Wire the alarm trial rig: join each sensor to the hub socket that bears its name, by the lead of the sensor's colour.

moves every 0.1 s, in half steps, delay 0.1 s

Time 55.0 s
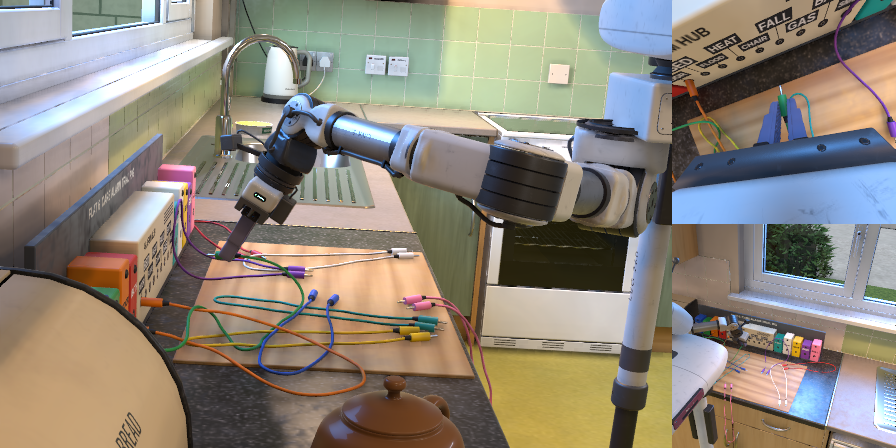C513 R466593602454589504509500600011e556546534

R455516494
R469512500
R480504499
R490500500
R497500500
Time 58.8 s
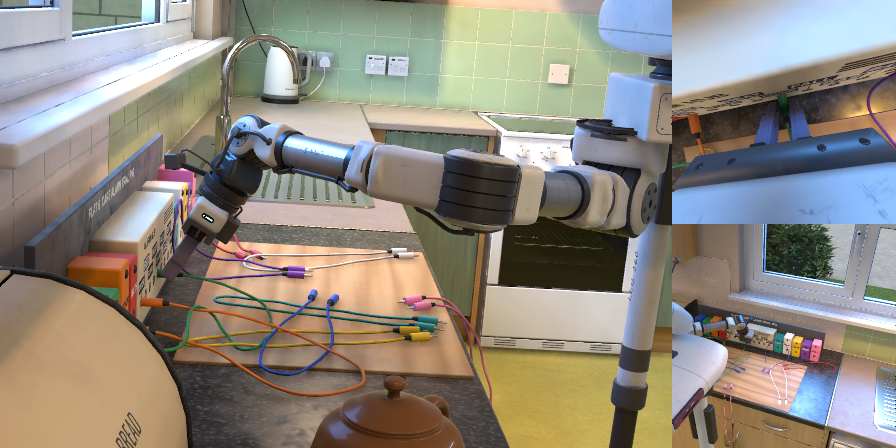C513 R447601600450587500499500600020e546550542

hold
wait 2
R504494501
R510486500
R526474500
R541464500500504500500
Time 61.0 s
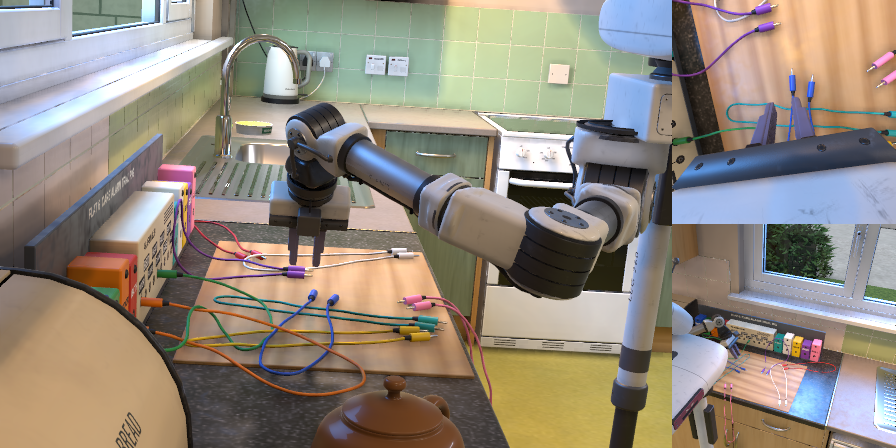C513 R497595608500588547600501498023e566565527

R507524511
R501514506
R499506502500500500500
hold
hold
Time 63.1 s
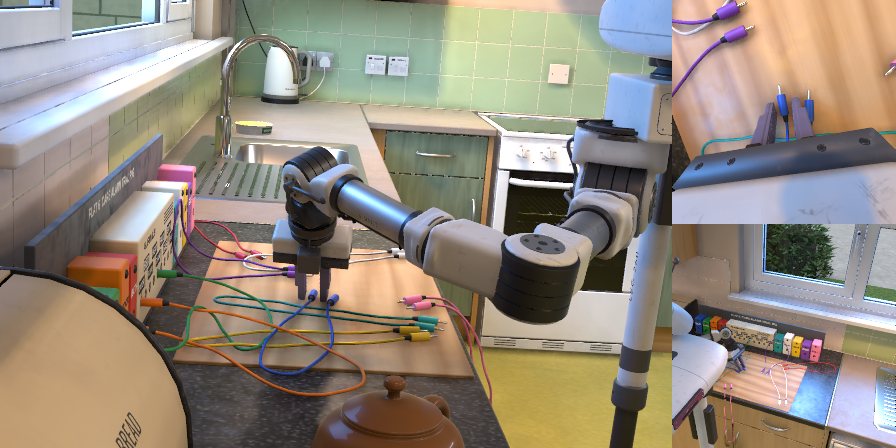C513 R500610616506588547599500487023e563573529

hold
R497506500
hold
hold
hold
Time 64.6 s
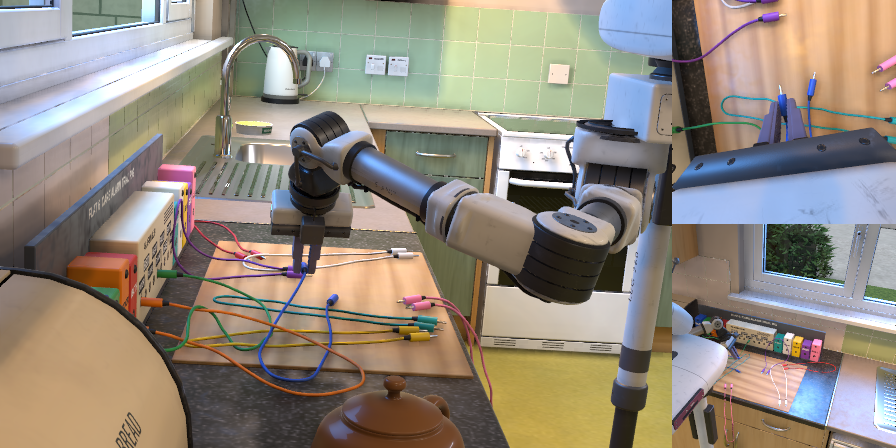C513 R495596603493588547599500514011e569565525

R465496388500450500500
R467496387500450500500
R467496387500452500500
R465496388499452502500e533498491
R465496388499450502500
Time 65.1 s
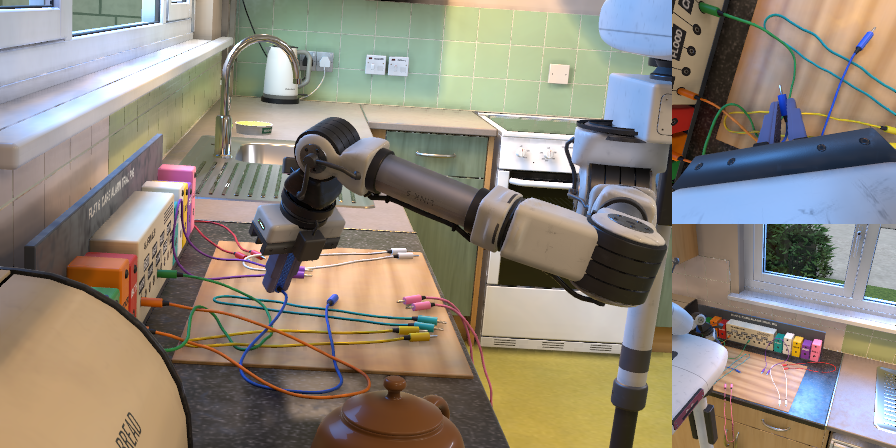C513 R485595573474588539582499557011e583564520

R468494388500450500500
R468494388500450500500
R465496388499452502500
R465496388497452500500
R467494390498450499500
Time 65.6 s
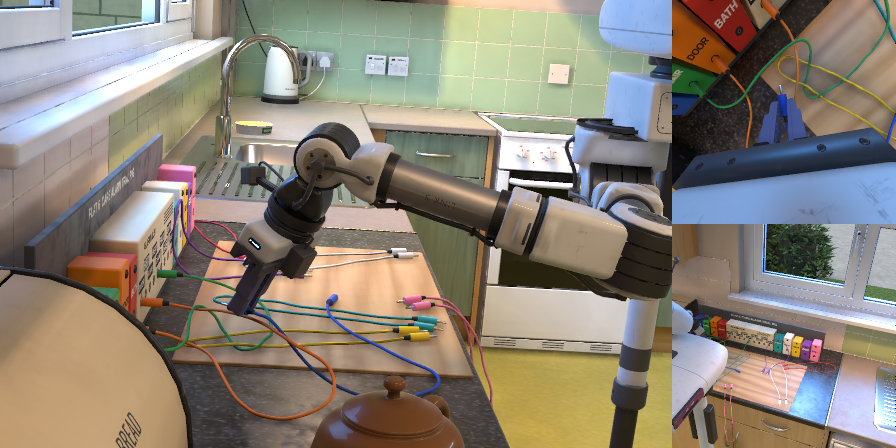C513 R476594543459588524549499587011e588561519

R467494390500450500500
R466498391499452502500
R462500398499456502500
R458506422499464502500
R454514446499476502500
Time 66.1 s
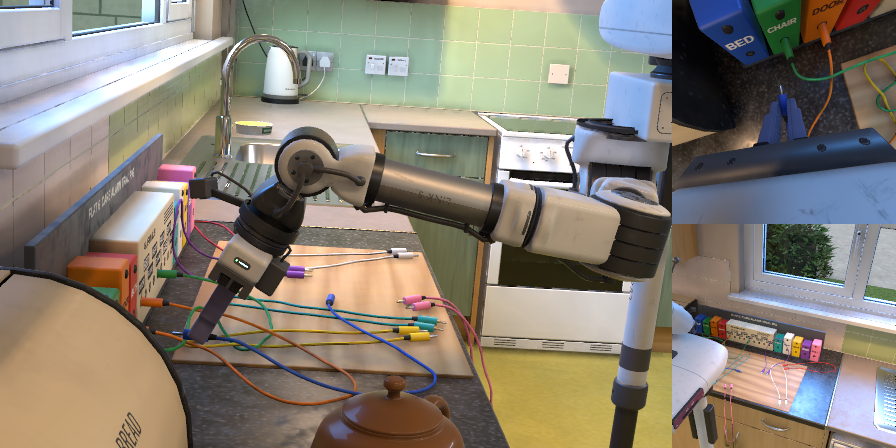C513 R467593514453588504507499600011e584557520

R453518472498488499500
R457516493500496500500
R467510502
R480504502
R490502502
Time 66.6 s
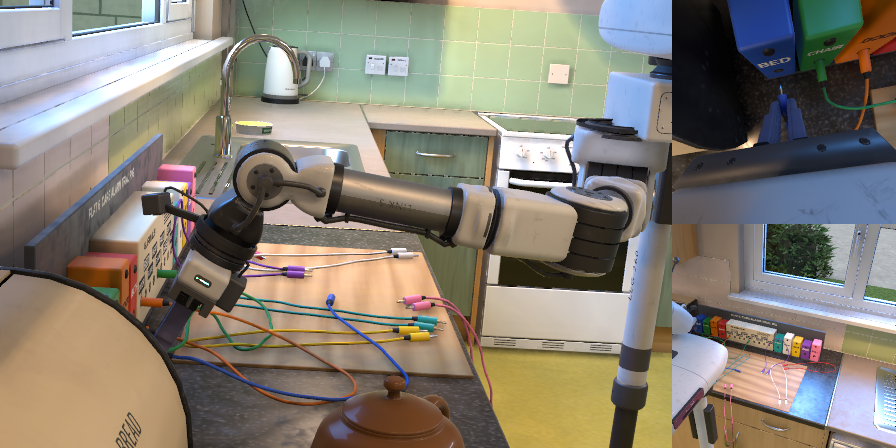C513 R456597509453588500499499600011e572557524

R496502502
hold
hold
R497502500
R494506501497500500500
R490512500
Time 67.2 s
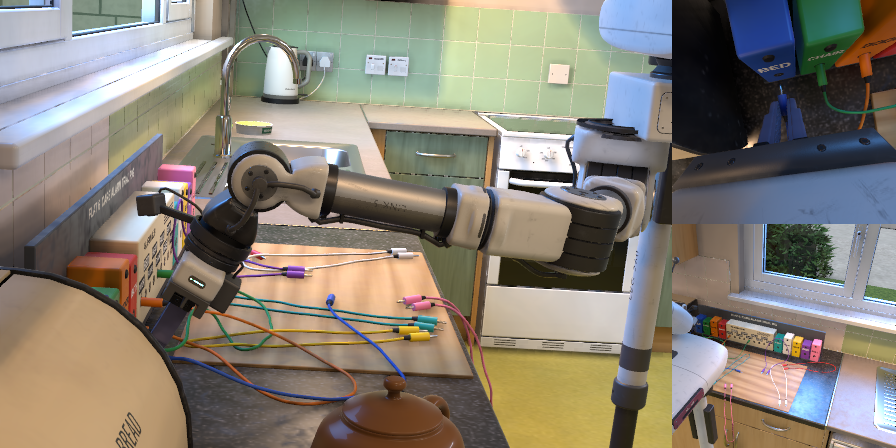C513 R455597509453588500499500600011e571557524

R487514500
R484512500
R484508500
R484504500
R483502502
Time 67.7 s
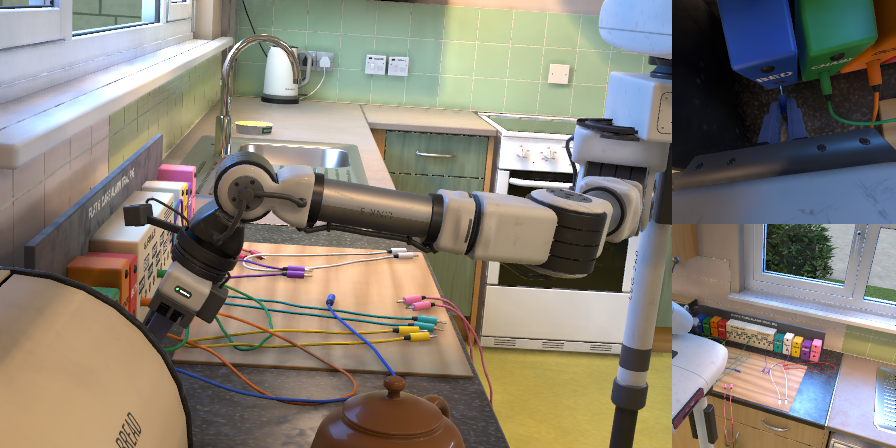C513 R451600509453588499499501600011e568558526

R482500500
R480500502
R477500502
R476500501
R476500501
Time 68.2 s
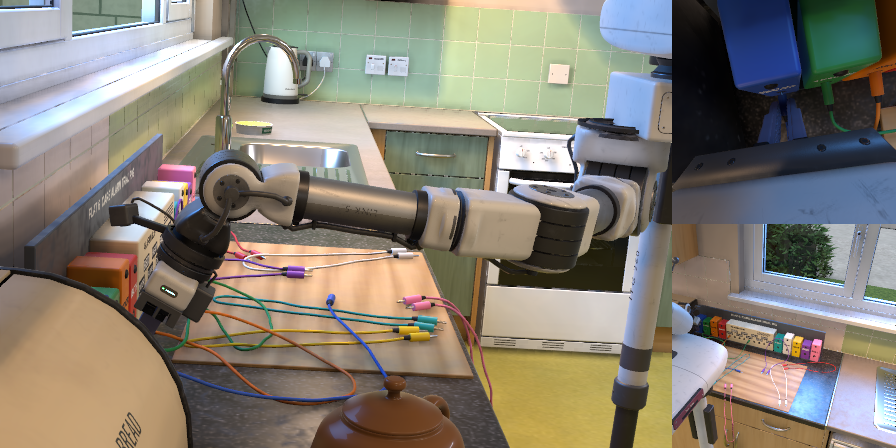C513 R448600509454589499499500600011e563558528

R480500502
R482500500
hold
hold
hold
R492500501
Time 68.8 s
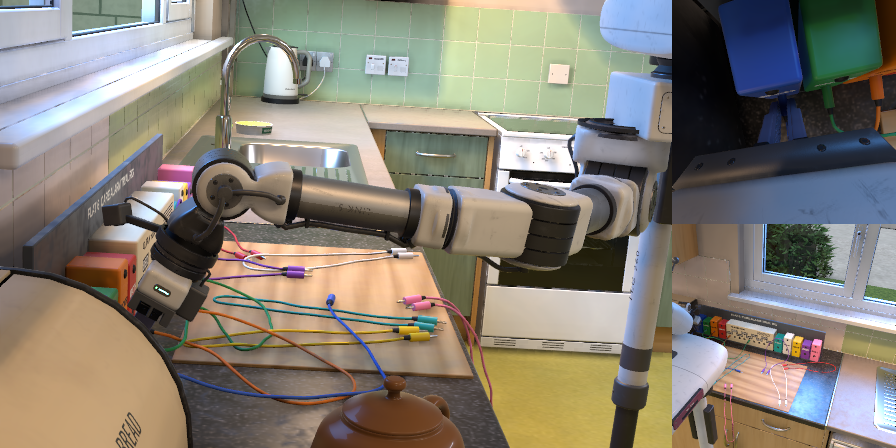C513 R447600509455589499499500600011e561558530

R500500503
R502500501
hold
R500500503
hold
R500500503501500498510
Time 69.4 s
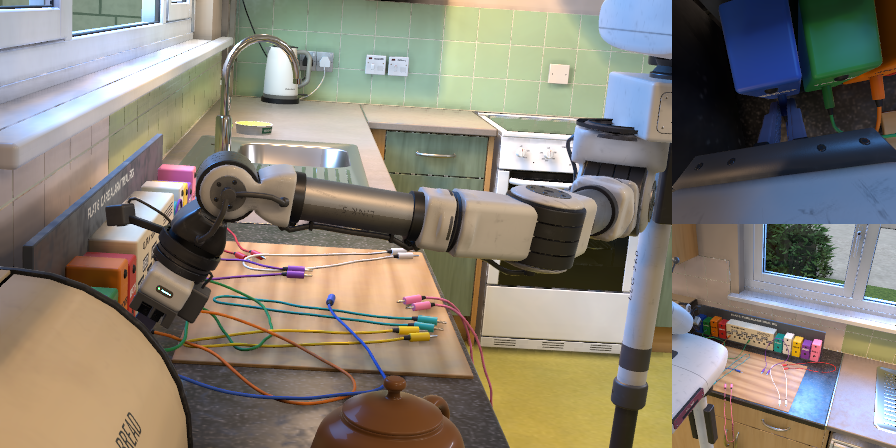C513 R447601509453588498498501600011e562558529

R502500501501500498509
hold
R502500501
hold
hold
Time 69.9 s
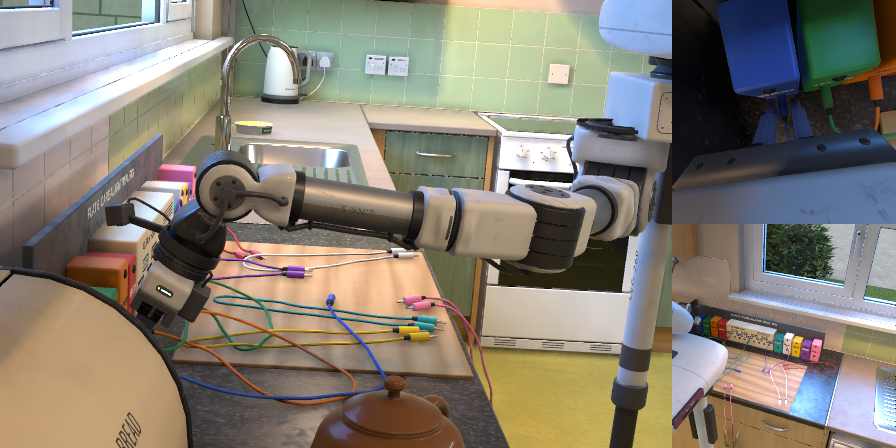C513 R447601509454589499498500600020e562558529

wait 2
R504494501
R510486500
R524472502500502500500
R539464506500504500500
R552468522500512500500
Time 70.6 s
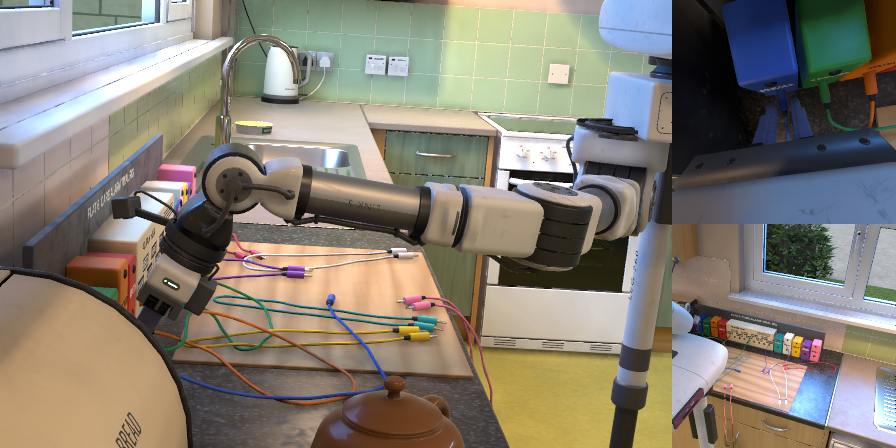C513 R450598509454589499499500600020e565557527

R557476544500522500500
R555488571500536500500
R554496591501546498500
R552502600501550498500
R552504603501552498500
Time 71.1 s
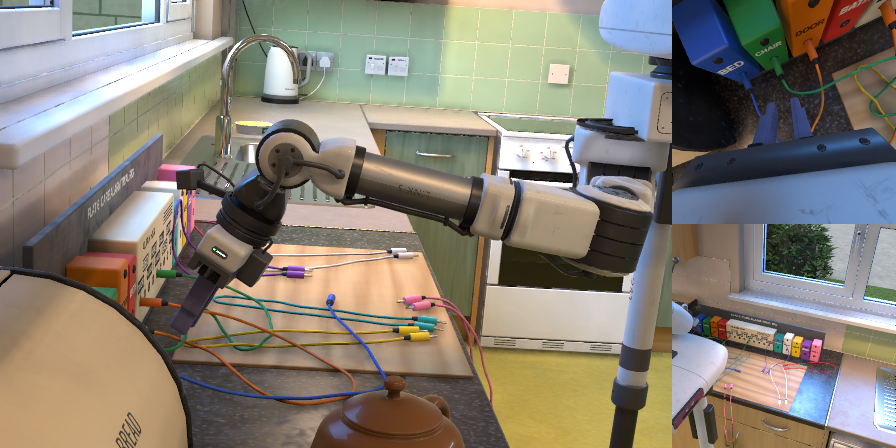C513 R464592523454588510523501597020e580556521

R552504603501554498500
R552502603501554498500
R551502605501552498500
R552504603501552498500
R552504603501552498500
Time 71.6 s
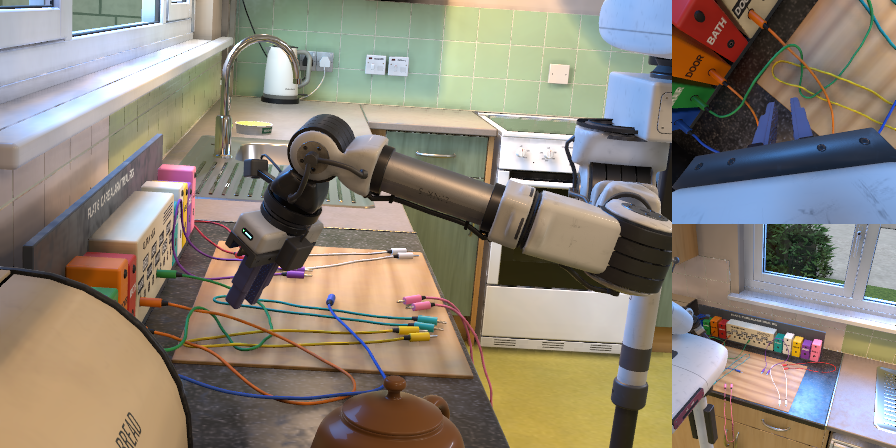C513 R478592550465589530566501576020e586561519

R552502603501554498500
R551502605501554498500
R552502603501552498503
R552502603500552500500
R551502602500552500500
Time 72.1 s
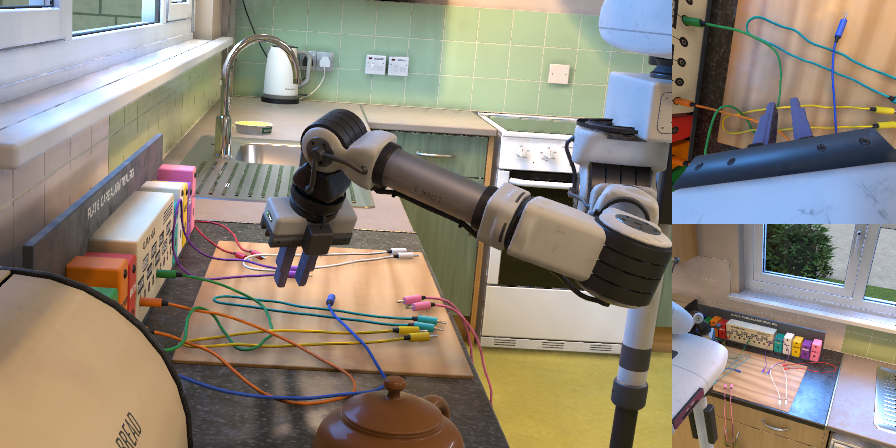C513 R493593578483589543593500536020e584564520

R549506598501548498500
R545512589501542498500
R534522569501532498500
R519530547501520498500
R508526525
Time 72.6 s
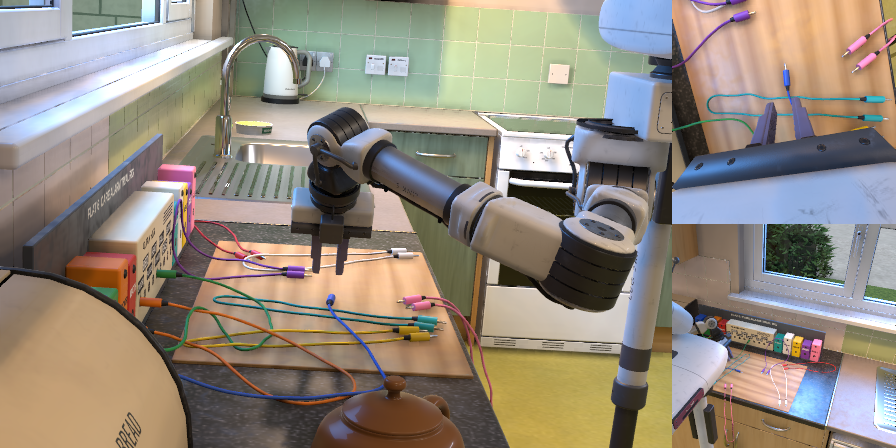C513 R505595602502588547600500496023e575567523

R503518513500502500500
R500510503
R500506500
hold
hold
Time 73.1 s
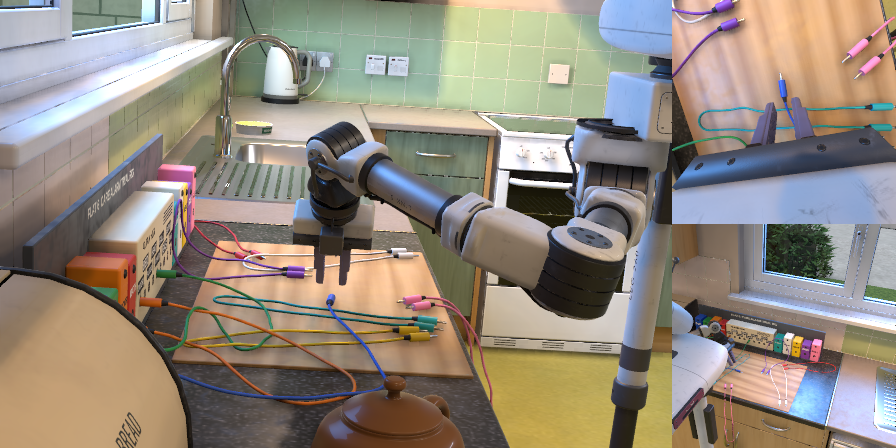C513 R506600605504588547600500492023e573569524

hold
R501506506
R501512511500502500500
R502520520500504500500
R502526525500504500500
R501530524500504500500
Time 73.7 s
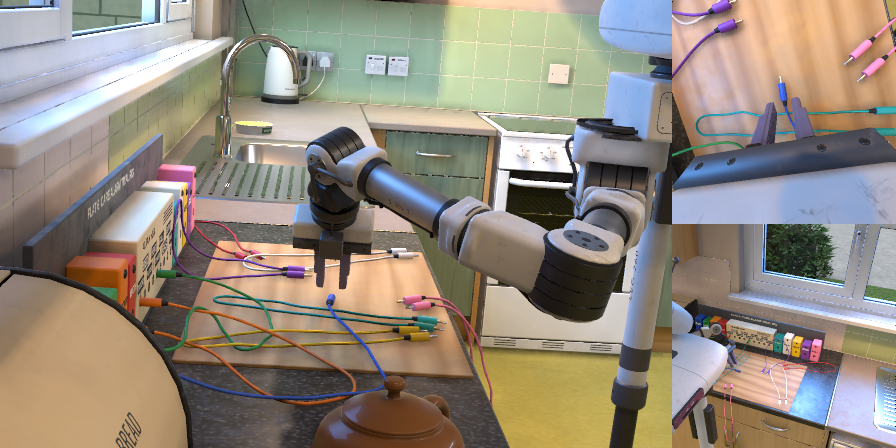C513 R507602608504588547600500491023e572570524

R500528518500504500500
R501526511
R502520504
R501514498
R501510498
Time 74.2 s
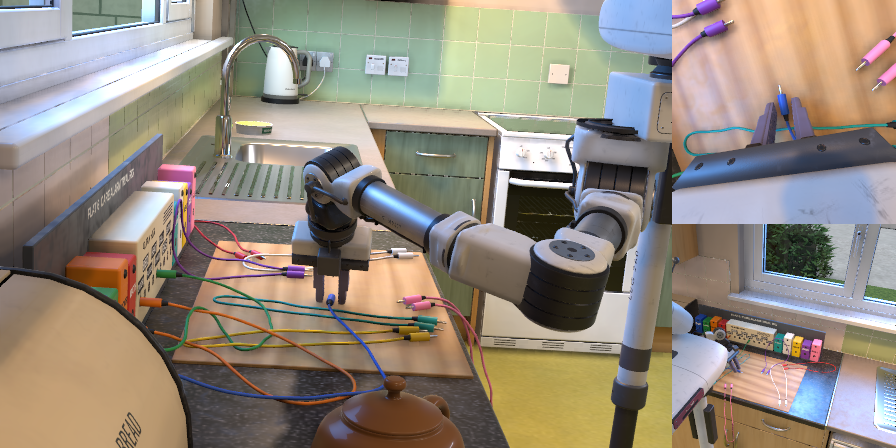C513 R507609612506588546599500489023e570574525

hold
hold
R500506500500500500478
hold
hold
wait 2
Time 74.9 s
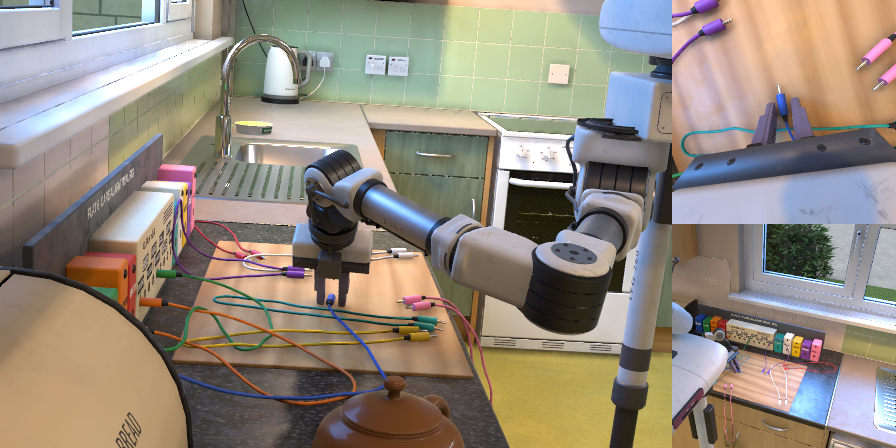C513 R507610612506588547599500488014e571574525

hold
hold
hold
R497498500
R497486500
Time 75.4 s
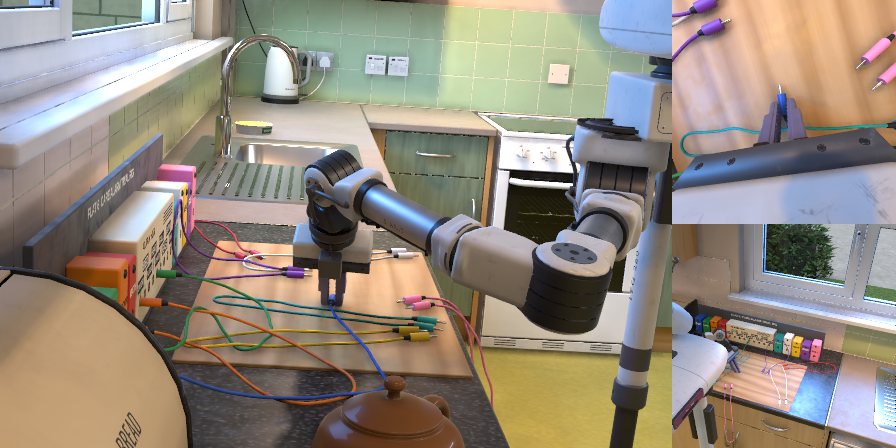C513 R507610612506588547599500489011e571574525

R494464501500494500500
R490446500500486500500
R477444494500470500500
R462452484500454500500e508472494
R448466465500440500500
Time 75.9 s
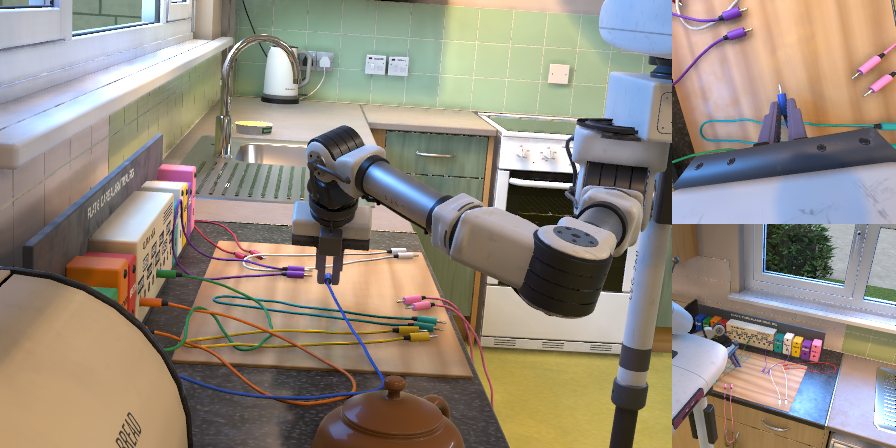C513 R504600611500588547600500500011e570568525

R440480450502432501500
R438488441502428501500
R436492436500426500500
R436492436499426502500
R436494436499426502500
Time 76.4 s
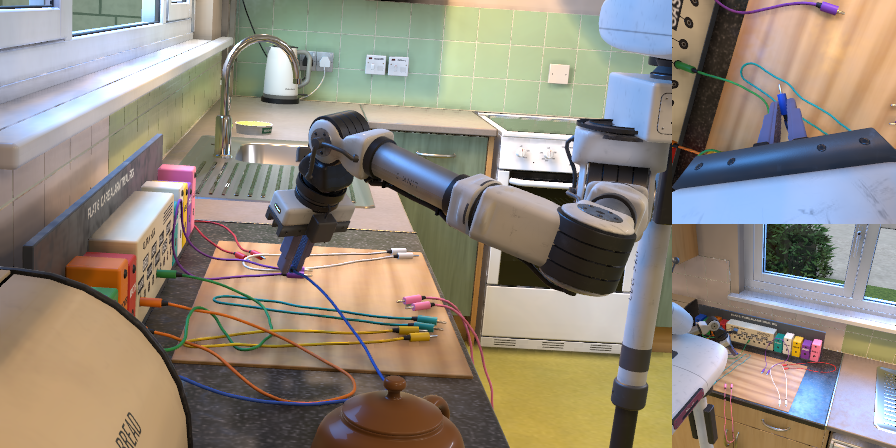C513 R489595598473589538581499559011e575561523

R436494436502426501500
R436492436502426501500
R436494439499430502500
R438498443499436502500
R439506457500450500500
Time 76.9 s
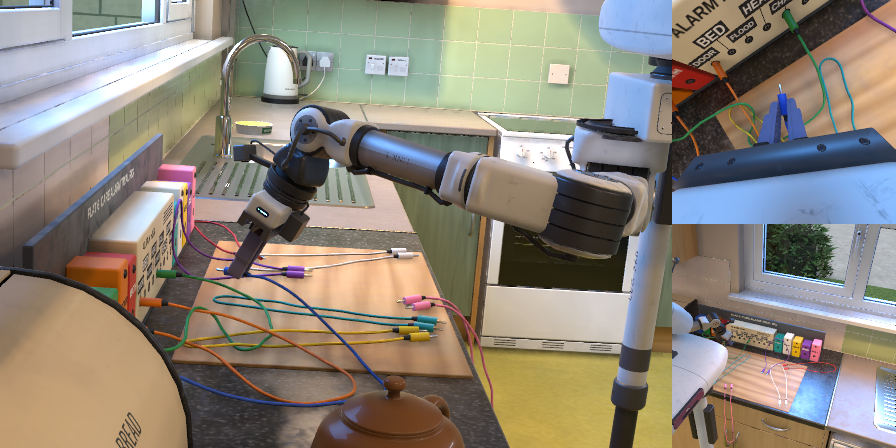C513 R471593581455588512526500597011e572551524

R442514473500468500500
R449518489499484502500
R459516497
R472510500500500500500
R483504502
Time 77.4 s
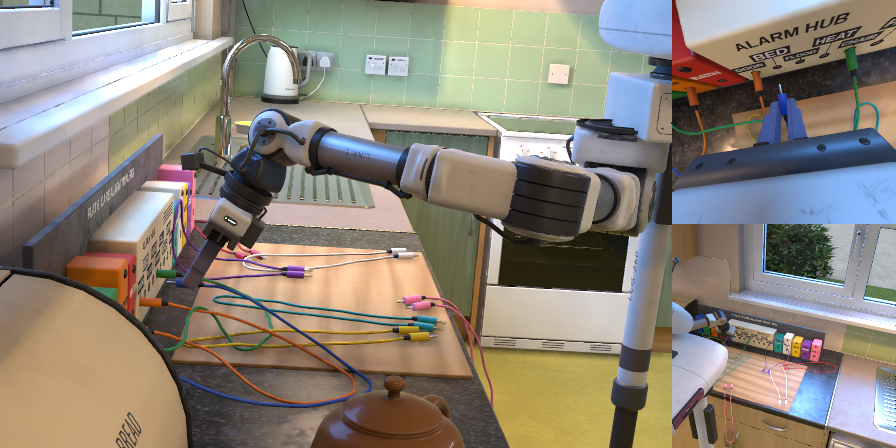C513 R457596574453588499499500600011e562550530

R492500501
hold
hold
R497502500
R496506499
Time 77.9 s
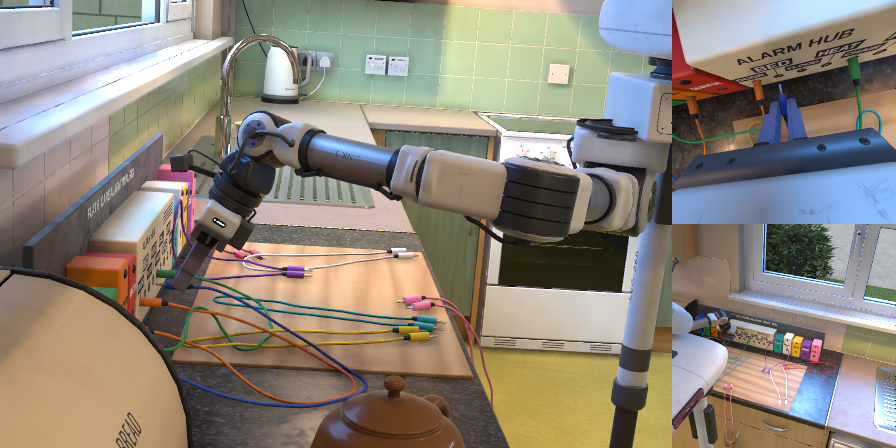C513 R454597574453588499499500600011e560550531

R493512499
R490514500
R489514501
R487510500
R486506501
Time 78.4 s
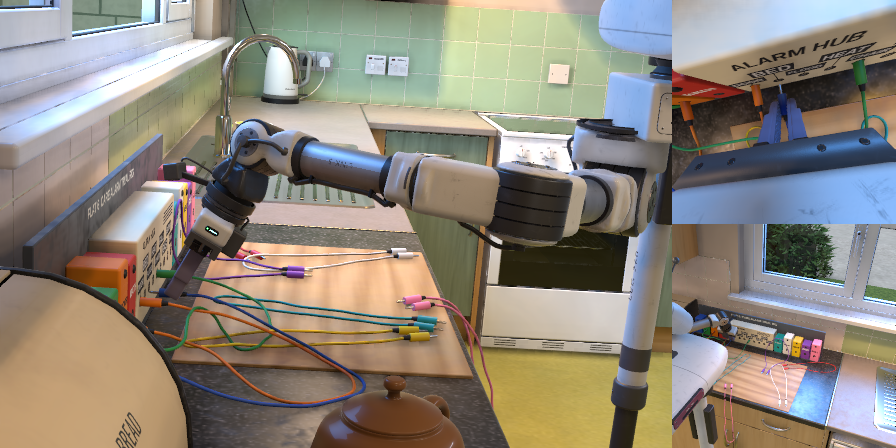C513 R452600574453589500499500600011e559552531

R486502501
R484502500
R482500500
R482500500
R479500501
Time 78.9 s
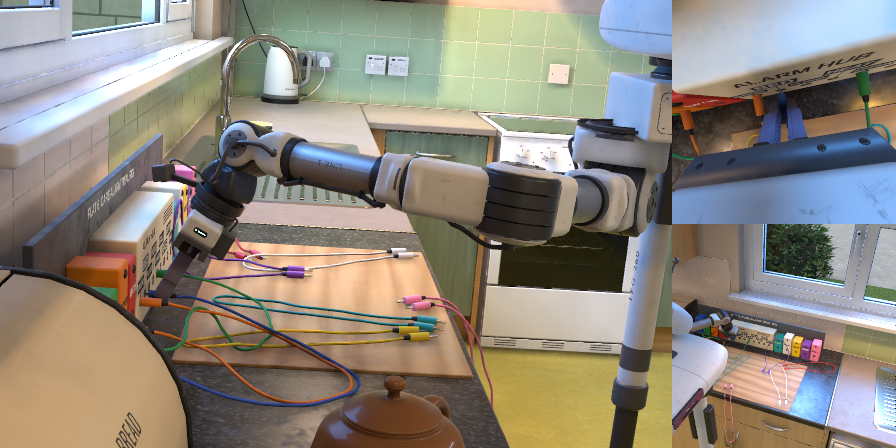C513 R448600574454589499499500600011e556552533

R474500500
R472502500
R474500500
R473500501
hold
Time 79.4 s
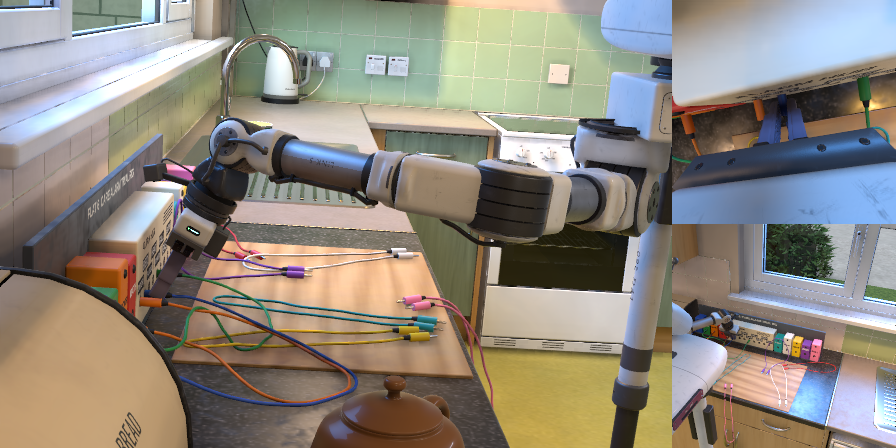C513 R447600574457590499499500600011e553552535

R474500500
hold
hold
R489500501
R500500500
R502500501
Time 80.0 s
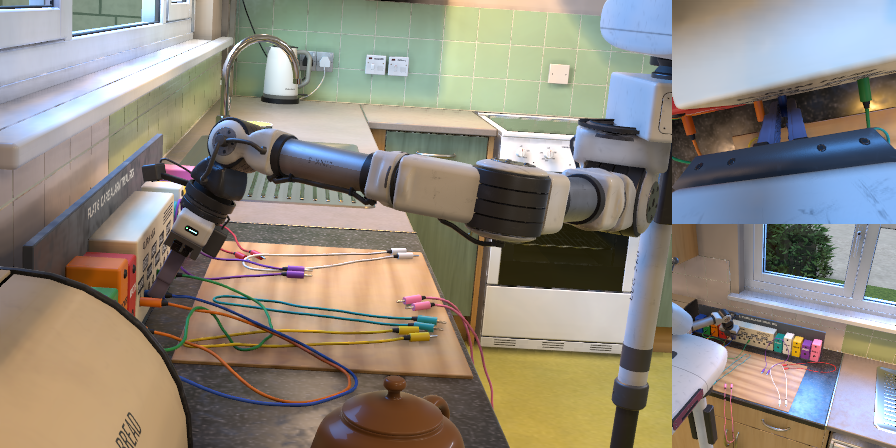C513 R447600574456590499499500600011e553552535

R502500501
hold
hold
R499500502
R496500502
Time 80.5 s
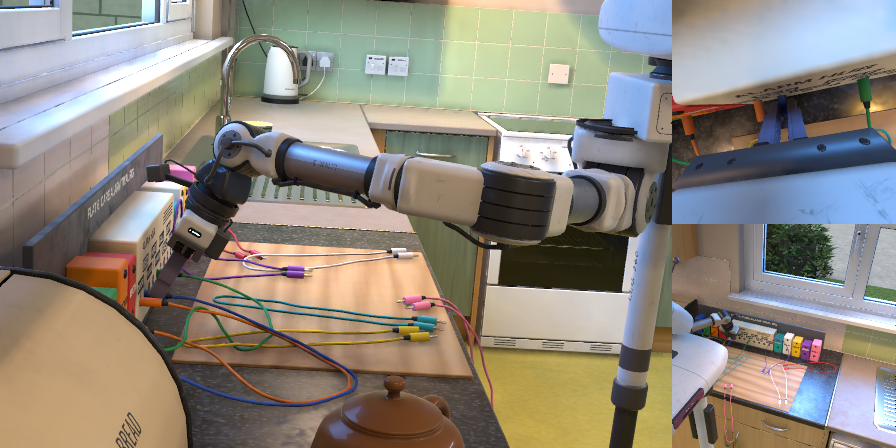C513 R447601574454589499499500600011e555552534

R489498501
R483498502
R476498501
R470500499
R467500499
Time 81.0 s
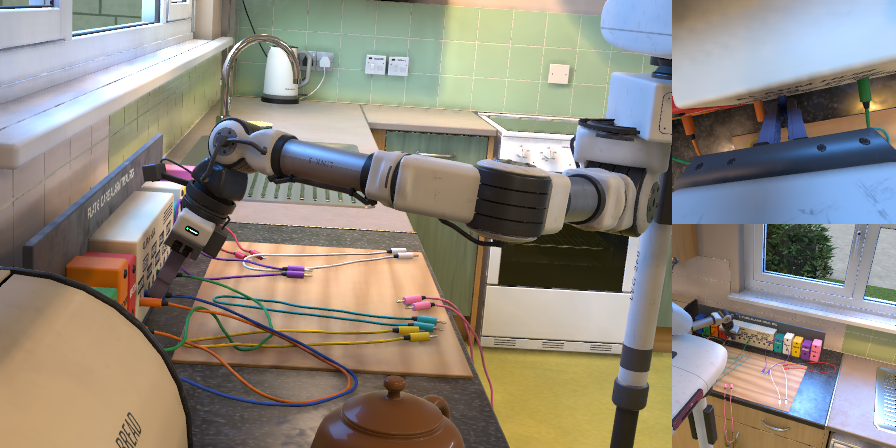C513 R446600574457590499499500600011e553552535

R467500499
hold
hold
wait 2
R489500501
R499500502
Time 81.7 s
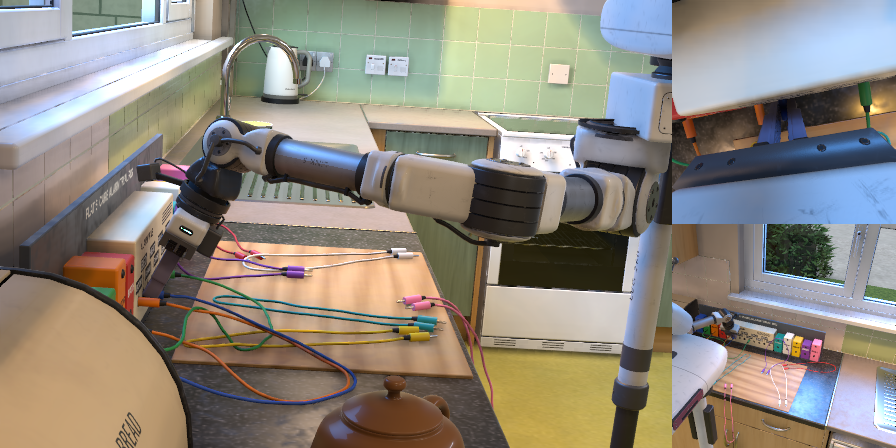C513 R445601574457590500500500600011e552552536

R502500501
R502498501
hold
hold
R502498501500500500510
R502498501500500500508
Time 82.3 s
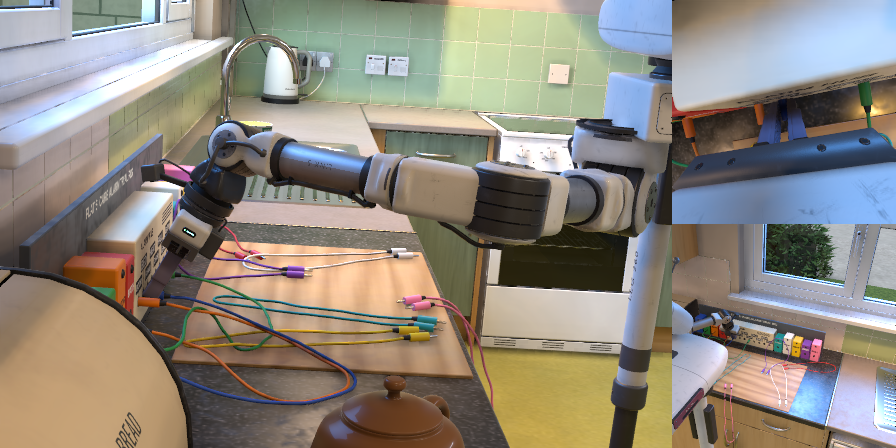C513 R445601574454589499499500600011e553552535

hold
hold
hold
hold
hold
hold
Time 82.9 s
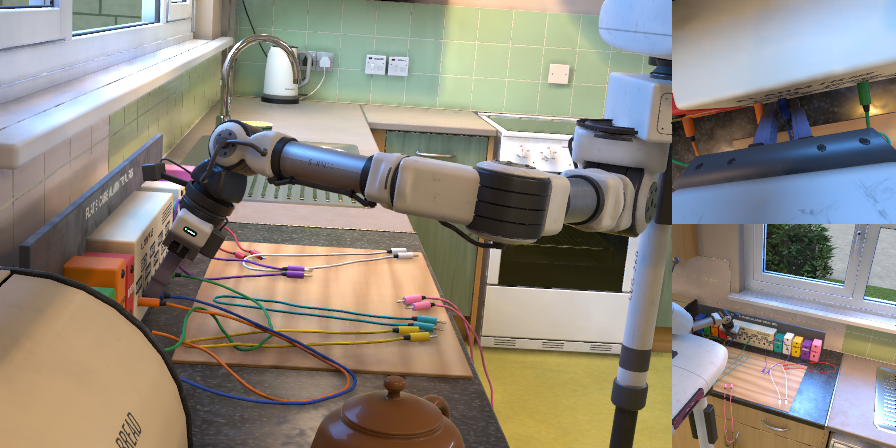C513 R445600574454589499499500600019e553552535

hold
R502500501
R503500500
R503500500
hold
hold
R500500500500500500482
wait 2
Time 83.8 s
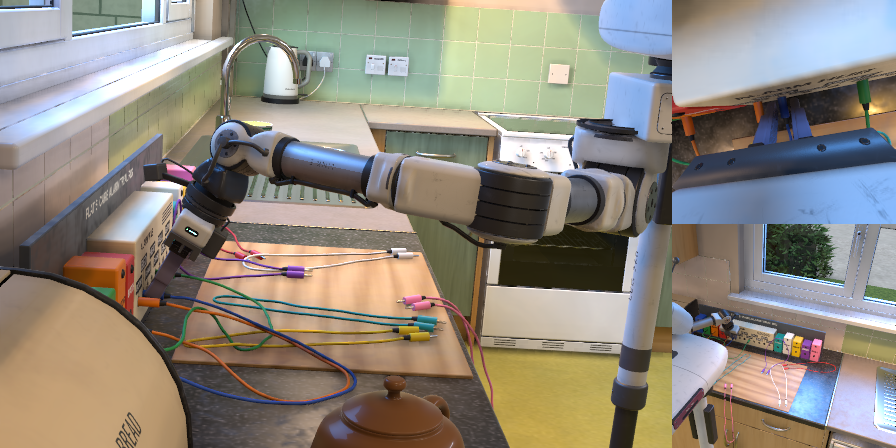C513 R446600575454589499499500600019e554552535

hold
hold
hold
R493502499
R487502500
R486502499
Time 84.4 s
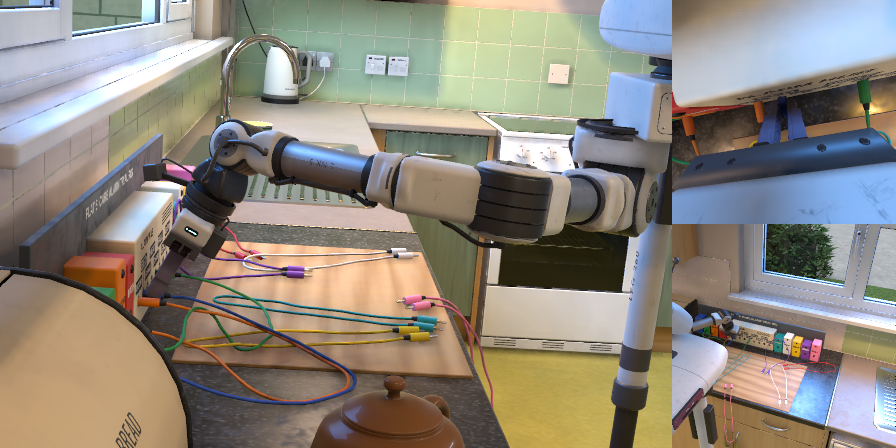C513 R446600574454589499499500600011e554552535

hold
hold
R487502500485500506500
R484502500469500506500
R484502500463500503500
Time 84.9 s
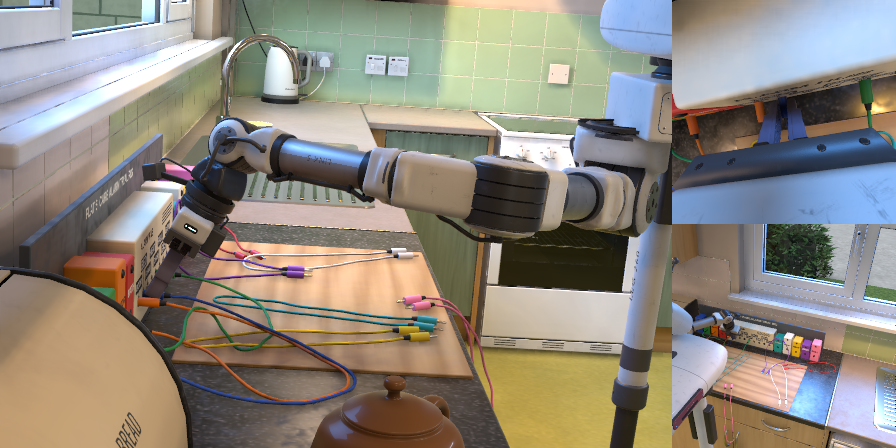C513 R446600574455589493499508600011e552551536

R484502500468502504500
R484502500493502505500
R484502500522502505500
R484502500536502507500
R484502500536500507500
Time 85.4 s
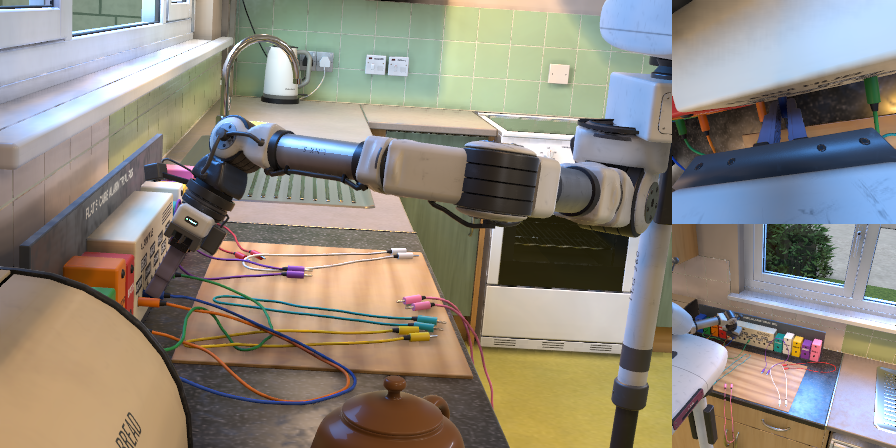C513 R446600574456589488500513599011e550547538

R484504500536498507500
R483504502539498506500
R484502500539500506500
R483502502532498506500
R484502500506498505500
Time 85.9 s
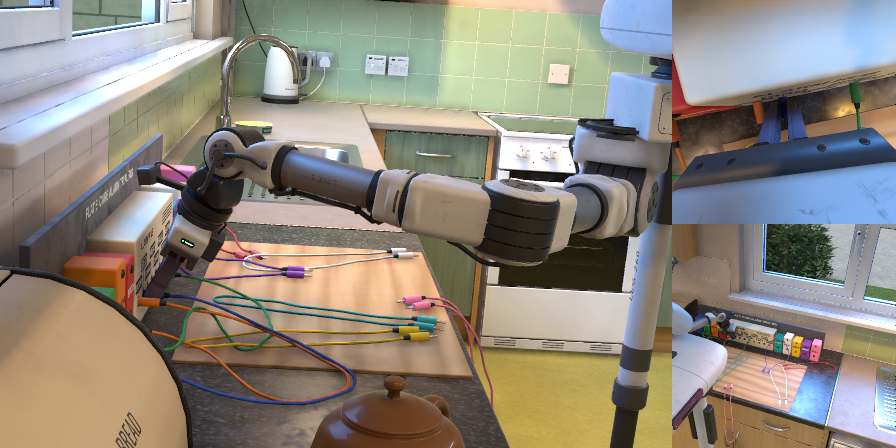C513 R446600574455587518500479598011e556558533

R483502502479498506500
R483502502465498505500
R483504502462500505500
R482504500464500506500
R482502500465500505500
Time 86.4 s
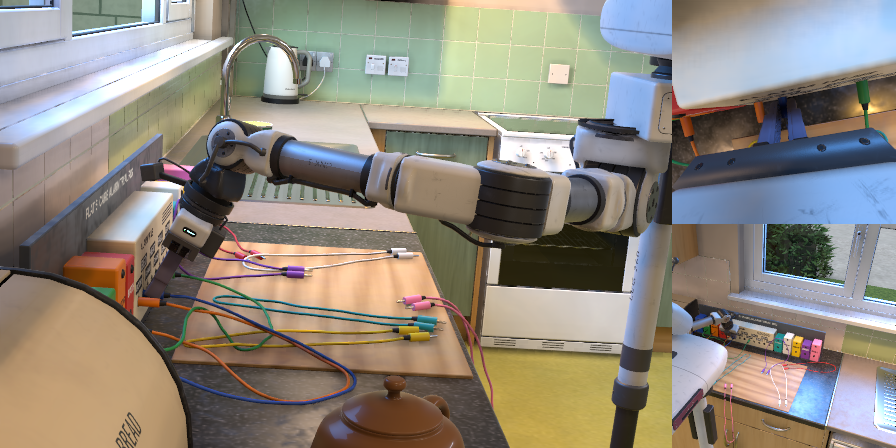C513 R446600574455589498499501600011e553552535

R482502500463502503500
R482502500468502504500
R482502500492500506500
R482502500521500507500
R482502500536502507500
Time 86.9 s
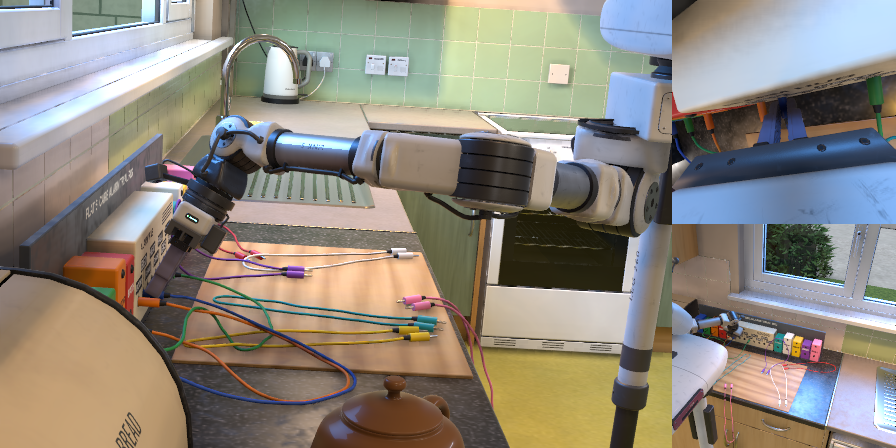C513 R446600574456588481499521598011e549545540

R482502500539500506500
R482504500538500508500
R482504500538500508500
R482502500539498506500
R482502500533498507500
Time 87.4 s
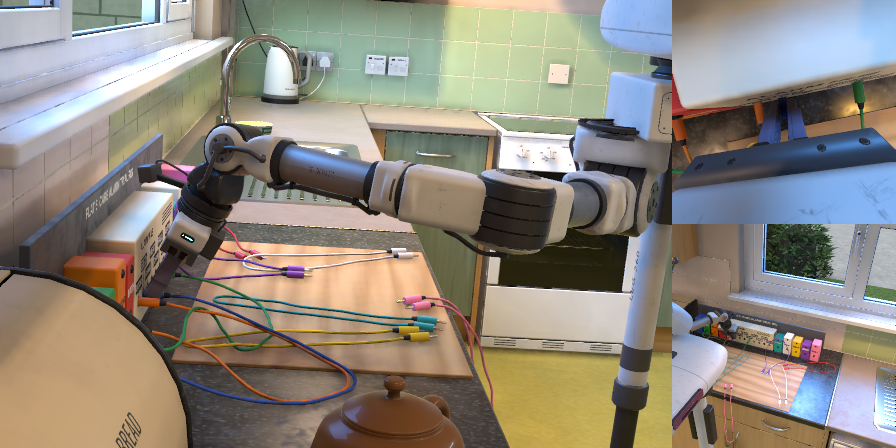C513 R445600574456589513500486599011e554555534

R482502500506498508500
R480502499479498506500
R480502502465498505500e478470518
R480502502462500505500e474466522
R480502502462500505500
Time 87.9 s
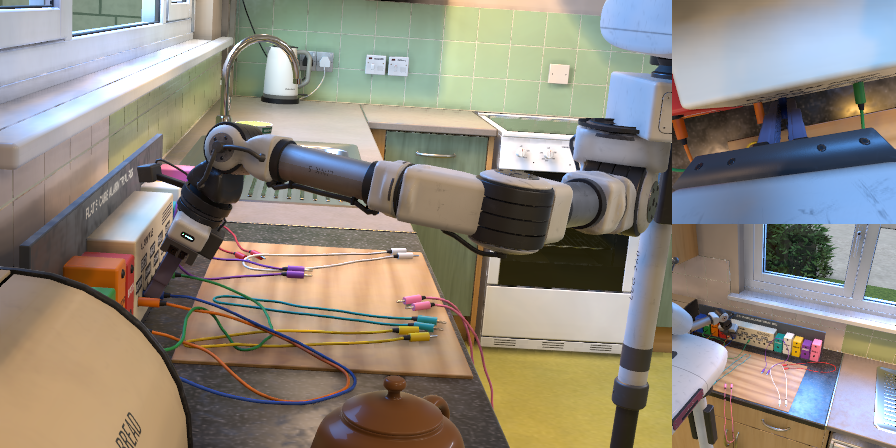C513 R445600574456590505499494600011e554555534

R480502499464500506500
R479502501464500506500
R480502499466502506500
R479502501492502506500
R480502502522500508500
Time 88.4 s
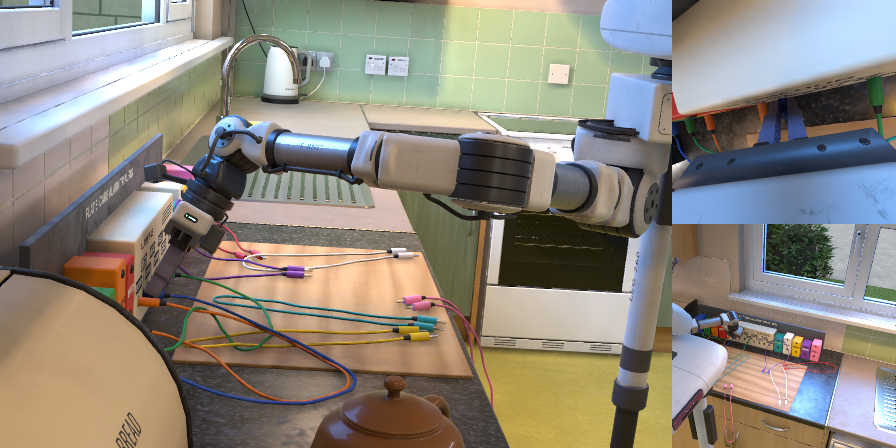C513 R445600574456587477500525597011e548545540

R479502501536500507500
R480502502538500508500
R480502499538500508500
R482502500538500508500
R479502501538498508500
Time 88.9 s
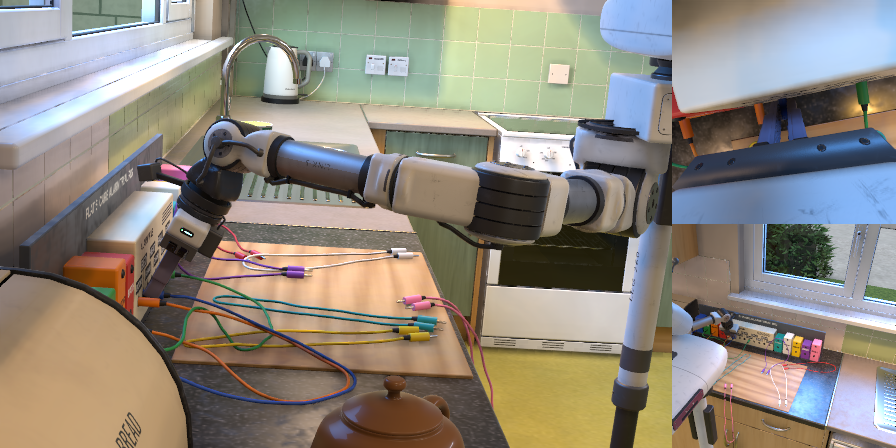C513 R445600574456590506500493600011e553553535

R479502501533498507500
R479502501508498506500
R479502501478498508500
R480502502465498508500
R482502500466500506500
